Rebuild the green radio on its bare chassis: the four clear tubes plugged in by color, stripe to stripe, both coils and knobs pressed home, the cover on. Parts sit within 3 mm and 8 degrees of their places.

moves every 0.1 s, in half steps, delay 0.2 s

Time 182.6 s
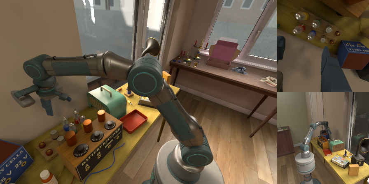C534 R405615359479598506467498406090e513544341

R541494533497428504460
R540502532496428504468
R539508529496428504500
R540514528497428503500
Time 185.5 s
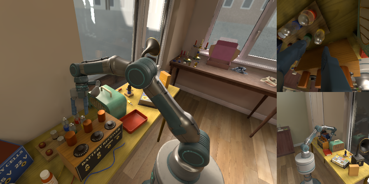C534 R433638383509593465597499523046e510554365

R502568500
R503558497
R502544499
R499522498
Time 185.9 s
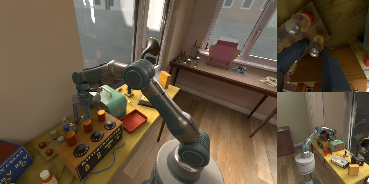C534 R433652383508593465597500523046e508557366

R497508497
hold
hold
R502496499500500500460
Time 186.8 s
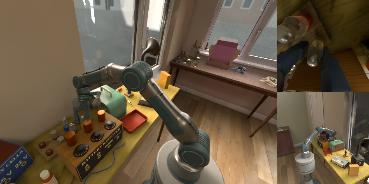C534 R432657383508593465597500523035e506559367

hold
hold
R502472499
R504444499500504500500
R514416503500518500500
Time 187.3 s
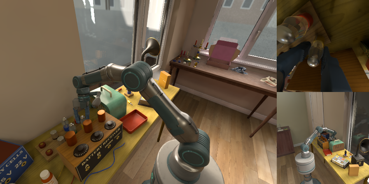C534 R432657383508593465597500523034e506559367

R527404508500534500500
R538390515500548500500
R546386519500556500500
R555392527500560500500
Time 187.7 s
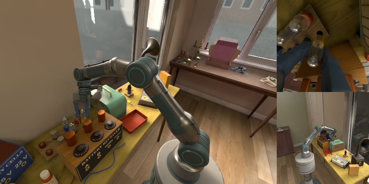C534 R434642384504594465599500511034e512552365

R565404535500562500500
R576418542500566500500
R585430549499568498500
R589444554499568498500
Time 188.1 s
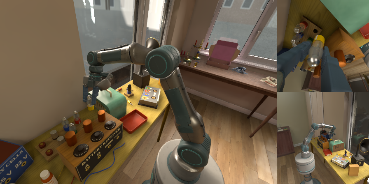C534 R445621390488593466595501469034e531538361

R590458557501566497500
R589472561502566499500
R589484563501568499500
R589496569501568498500
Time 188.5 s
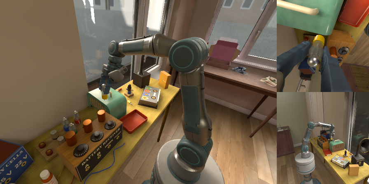C534 R463609401474593475569500428034e549529356

R587508574501568498500
R581520576503568499500
R579530577502568499500
R578540579503568496500
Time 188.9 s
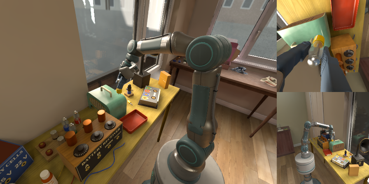C534 R481608416465593490527499404034e561525351

R577546583502568498500
R576552584502566498500
R577556582501566498500
R577560582503564497500
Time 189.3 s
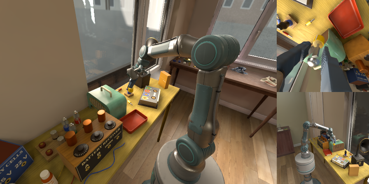C534 R497616433465594507478499403034e565525351

R576562578504560498500
R570562569502552499500
R561560559502544499500
R544554544503528497500
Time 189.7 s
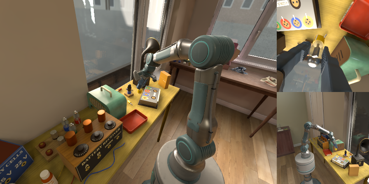C534 R512628451473594522437499422034e565526358

R527544526503516497500
R512524510501506498500
R504508501
hold
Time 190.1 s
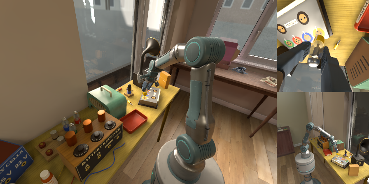C534 R522639461479594528421500439034e564529366

hold
hold
R501502498
R503506500
R504508501499498502500
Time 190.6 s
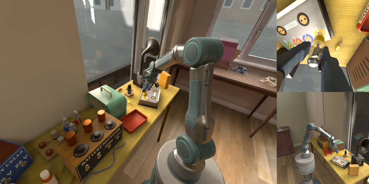C534 R522641461479594528420500439034e563530367

R504508501
R504508501
R503508500502500501500
R501508498
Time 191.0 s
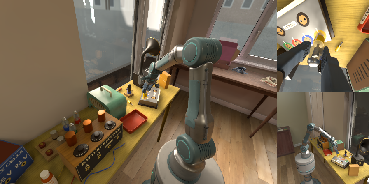C534 R523643462478594527421499439034e563530369

R502508497
R502508497
R502510497
R501510498
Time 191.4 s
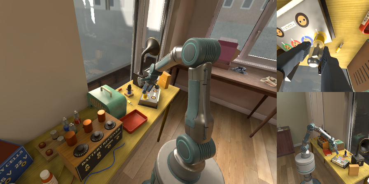C534 R523645462478594527421499439034e563531370

R501508498
R500508497
R501508496
R501512496
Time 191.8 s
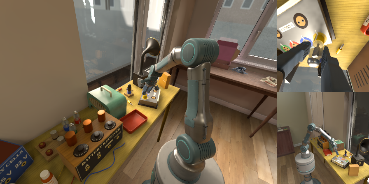C534 R523648462478594527421499439034e563531371

R501498498
hold
R501498498
hold
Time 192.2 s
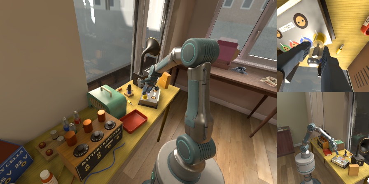C534 R523648462478594528421500439034e562531371

hold
hold
R501504496
R501510496
R501514496
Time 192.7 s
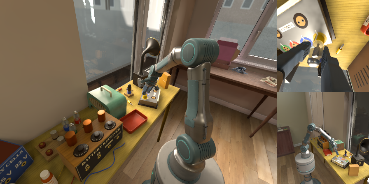C534 R523648462478594528421499439034e563531371

R501520498
hold
hold
R500512497
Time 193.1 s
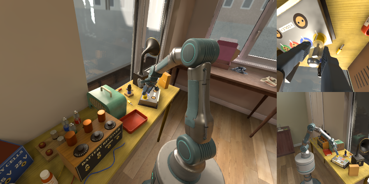C534 R523648462478593529421500439034e562531372

R500504497
R500498497
R500492497
hold
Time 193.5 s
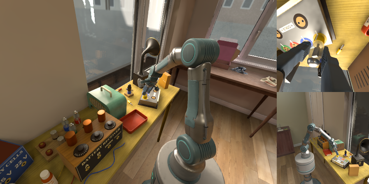C534 R523648462478593529421500439034e562531371

hold
hold
R502496497500500500500
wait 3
R501496496500500500510
R501496496500500500508
hold
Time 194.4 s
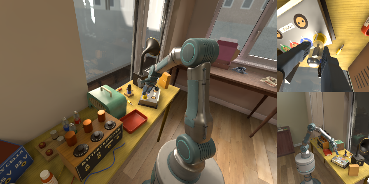C534 R523648462479594528421500439034e562531371

hold
hold
R498496499499500502500
R497484498
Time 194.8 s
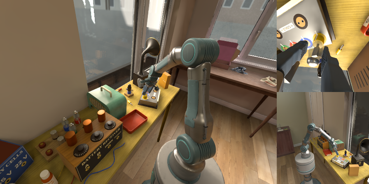C534 R523648462479594528421500439042e562531371

R498462496
R499434494
R501410496
R490400487500498500500
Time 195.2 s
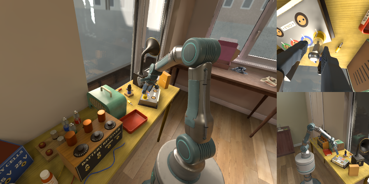C534 R522643462478594527421499439042e563531370

R463402466500494500500
R436418445502492501500
R418438430502490501500
R410456423500490503500
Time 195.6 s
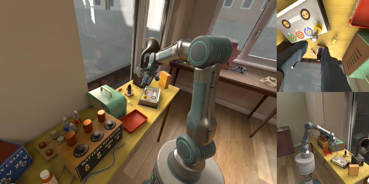C534 R517624457477593527423500437042e565527360

R408468420500488503500
R408474420502488504500
R406478419502488504500
R404484418501488504500
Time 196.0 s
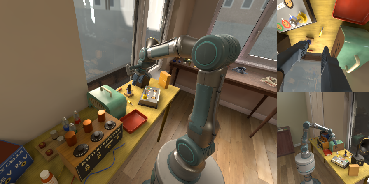C534 R499616442474593527427500431042e564525350

R401488421501486504500
R400492421501486504500
R401496420500486503500
R401502422501486504500
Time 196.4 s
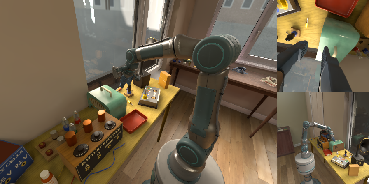C534 R479612426470592526434500425042e563524345

R399508425501486504500
R399516426501486504500
R397524429501486504500
R397532431501488504500
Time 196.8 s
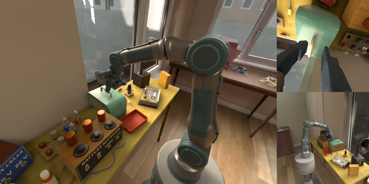C534 R458613410467591524441500419042e557525345

R399540433501488504500
R401544436500488504500
R400544438500488504500
R399542436500488504500
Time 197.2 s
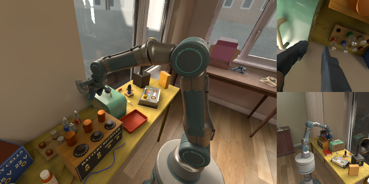C534 R437621396463590522448500415042e544528346

R399542436500488504500
R402538437502490504500
R409536441501492502500
R423532449499494503500
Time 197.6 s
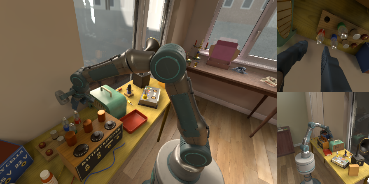C534 R416629383460590519455499411042e529535346

R445530462
R465524477
R484512490
R497502499501500502500
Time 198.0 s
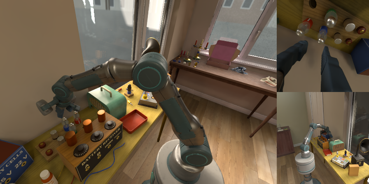C534 R401636373459589518458499409042e516542344

hold
R504498500
R504504498
R504520500
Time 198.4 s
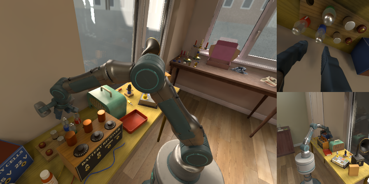C534 R400637372459589519458499409042e514544344

R504534500
R504544500
R504544500
R504538500
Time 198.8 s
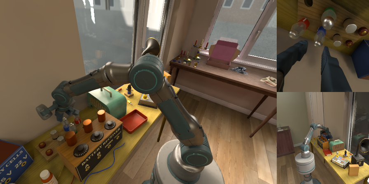C534 R400642372459589519458499409042e513545344

R503522501
R504510503
R504500505
R504498505
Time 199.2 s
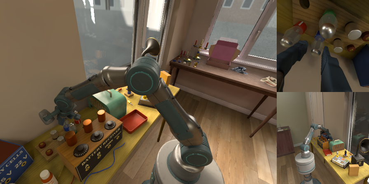C534 R401649372459589519458499409042e511547344

hold
hold
R503498501500500500460
R503496501500500500460
R502496499500500500460
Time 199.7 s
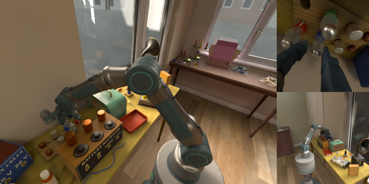C534 R401650373459589519458499409042e511547345

R504496498500500500460
hold
hold
R503498501
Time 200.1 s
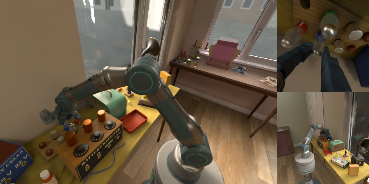C534 R401650373459589518458499409029e511547345

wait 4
R504498503
hold
hold
R504498503
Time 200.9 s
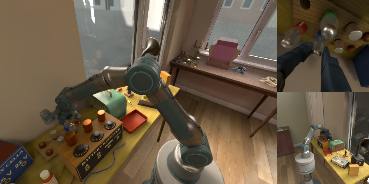C534 R401650373459589518458499409029e511547345

hold
hold
hold
R503472501
R505444502
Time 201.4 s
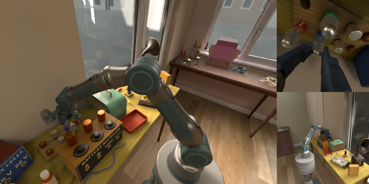C534 R401650373458589518458499409029e511547345

R517412503
R529394506
R539382512
R545384521500504500500
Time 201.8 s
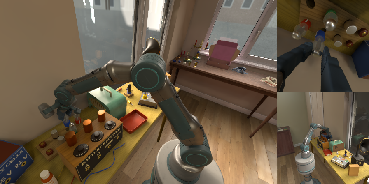C534 R403638374459589519458499409029e515543344

R557394537500508500500
R567406552502512499500
R576418567500514500500
R579428576500516500500
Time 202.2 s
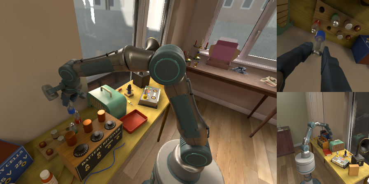C534 R413615380459589520454499411029e528535344

R581440583500518500500
R583448585502518499500
R587454586502518499500
R587460588502520499500
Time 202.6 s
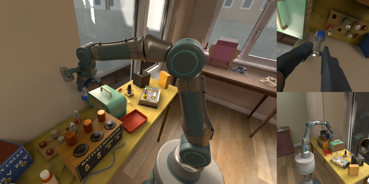C534 R429601396461589524444498417029e541529345

R589468591500522500500
R589478593500520500500
R589488594501520499500
R590496594501522499500
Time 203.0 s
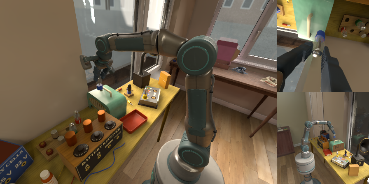C534 R447594415464589529433498425029e550527346

R590504591501522499500
R590512592501522499500
R588520591501520498500
R587528590503520500500
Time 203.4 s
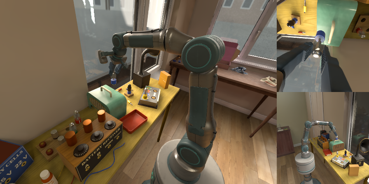C534 R465594434469589534423498436029e555526349

R587534588502520501500
R588538585500522500500
R588542582501520498500
R589546579503520499500
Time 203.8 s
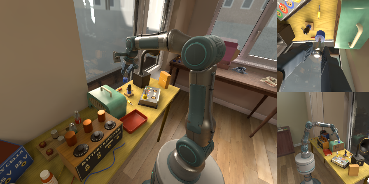C534 R483600454474589538415497447029e557526354

R591548572503520499500
R594554564500518500500
R595562552500516500500
R597568538503516499500
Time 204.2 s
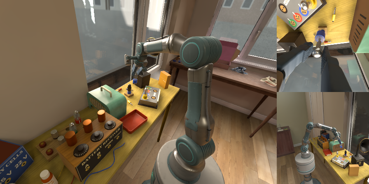C534 R501610470480589541409498460029e559528362

R591570517503516499500
R580568501501514498500
R558560494
R536548495501504498500
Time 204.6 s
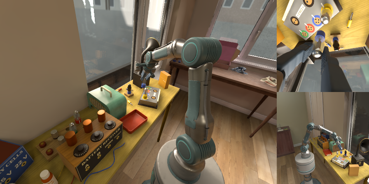C534 R520625477484589543405497470029e562530367

R518526496
R507508498
hold
R503496497
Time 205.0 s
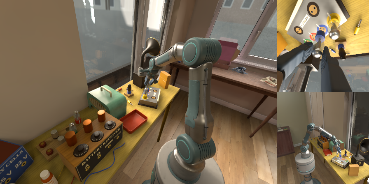C534 R527633477486589544404498472029e563530369

hold
R501500496499502502500
R501506496499502504500
R501510496497502503500
R501510496497500503500
R501508496
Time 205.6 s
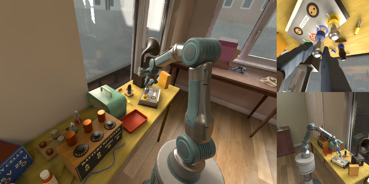C534 R527634477485589543404497473029e563531370

R501508496
R501508496
R501508496
R501508496
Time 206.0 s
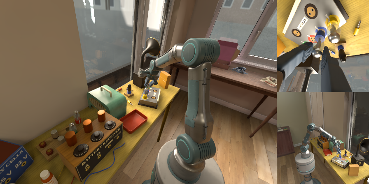C534 R527637477484589542404495473029e563531371

R503510496
R502510498
R502510498
R502508498
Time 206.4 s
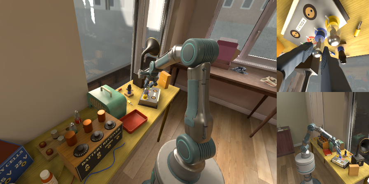C534 R527639477484589542404495473029e563532372

R503506496
R503496496
hold
hold
